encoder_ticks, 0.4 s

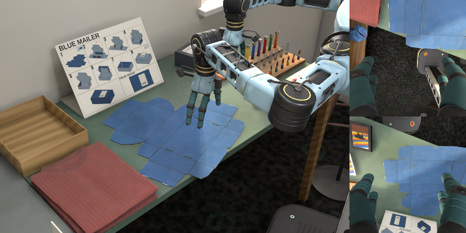R joints 91 3 -82 81 90 -98 -11, 434 68 1073, 0 0 -100, 0 100 0, 112, tips 19 -66 131, 19 66 131, -19 66 131, -19 -66 131. L joints 84 85 -75 115 93 -98 120, 397 379 1068, 0 0 -100, 0 -100 0, 112, tips 19 66 131, 19 -66 131, -19 -66 131, -19 66 131. Torso joints 756. Base. Camera -29 1367 1807, 38 -72 -58, -88 -47 0
3081,2080,1114,2974,3068,933,1918,112,19,-66,131,19,66,131,-19,66,131,-19,-66,131,2998,3016,1195,3360,3109,933,3418,112,19,66,131,19,-66,131,-19,-66,131,-19,66,131,756,0,0,2048

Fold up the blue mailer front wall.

3082,2082,1114,2976,3068,933,1918,112,19,-66,131,19,66,131,-19,66,131,-19,-66,131,2999,3017,1196,3364,3110,932,3420,112,19,66,131,19,-66,131,-19,-66,131,-19,66,131,756,25,94,2032
